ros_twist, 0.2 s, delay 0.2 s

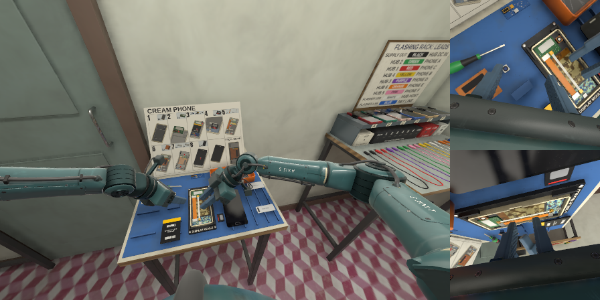R 444 0 38, -2 70 -71, -100 -3 0, 25. L 483 97 46, 38 -42 -83, -74 -67 0, 69. Base. Camera 116 -16 482, 80 -14 -58, -18 -98 0

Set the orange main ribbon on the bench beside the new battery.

right_twist: {linear: {x: 0.000, y: 0.000, z: 0.000}, angular: {x: 0.00, y: 0.00, z: 0.00}}
right_gripper: {position: 0.025}
left_twist: {linear: {x: -0.061, y: -0.104, z: -0.018}, angular: {x: 0.09, y: 0.03, z: -1.14}}
left_gripper: {position: 0.069}
cmd_vel: {linear: {x: 0.000, y: 0.000}, angular: {z: 0.00}}
